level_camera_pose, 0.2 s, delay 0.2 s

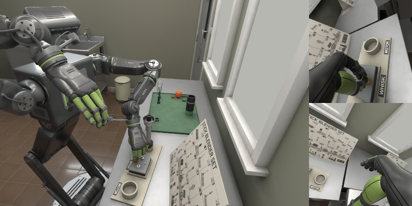R -172 279 406, 0 100 0, 92 0 -39, 96, tips 15 -12 123, 21 106 124, 4 106 125, -13 107 122, -28 104 102. L -67 640 596, 0 100 1, -39 0 92, 4, tips 15 -38 124, 23 -56 125, 7 -58 126, -10 -40 66, -21 -39 60. Base. Camera 721, 2 51 86, 100 -3 0
R457570351500600500592500461096t500500500i500500500m500500500r500500500l500500500 L483660399500600501461500592004t500500500i500500500m500500500r500500500l500500500 B500500500

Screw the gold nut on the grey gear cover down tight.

R457570352500600500592500461096 L483660399500600500440500580004m500502499
